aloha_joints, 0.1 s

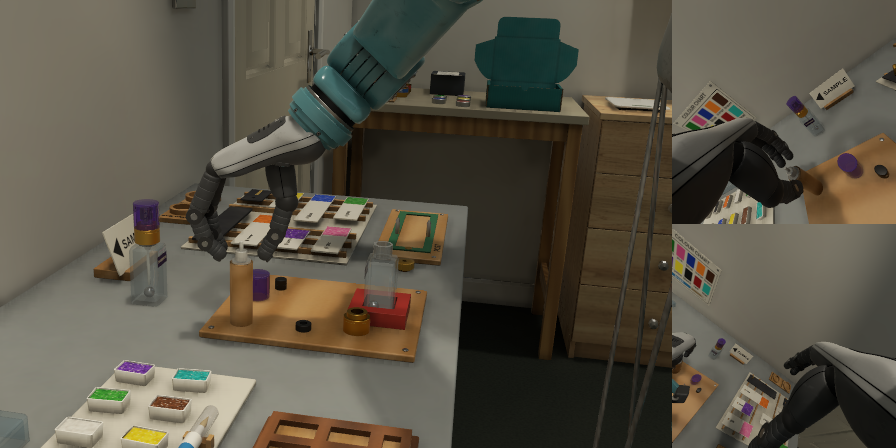R joints 75 18 -79 105 -140 94 -100, 469 -21 361, 0 0 -100, 100 0 0, 96, tips 15 -12 123, 21 106 124, 4 106 125. L joints 53 26 -94 74 12 -62 102, 519 193 91, 8 3 -100, -92 -37 -9, 29, tips 15 -24 124, 24 -69 125, 6 -69 125. Torso joints 541. Camera 223 833 332, 29 -91 -29, -95 -31 4
[0.923, 0.459, -1.635, 1.294, 0.216, -1.089, 1.773, 0.31, 0.015, -0.024, 0.124, 0.024, -0.069, 0.125, 0.006, -0.069, 0.125, 1.304, 0.317, -1.376, 1.837, -2.449, 1.647, -1.748, 1.00, 0.015, -0.012, 0.123, 0.021, 0.106, 0.124, 0.004, 0.106, 0.125, 0.541]

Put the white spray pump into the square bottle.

[0.921, 0.457, -1.635, 1.287, 0.219, -1.085, 1.770, 0.31, 0.015, -0.024, 0.124, 0.024, -0.069, 0.125, 0.006, -0.069, 0.125, 1.304, 0.317, -1.376, 1.837, -2.448, 1.647, -1.749, 1.00, 0.015, -0.012, 0.123, 0.021, 0.106, 0.124, 0.004, 0.106, 0.125, 0.541]
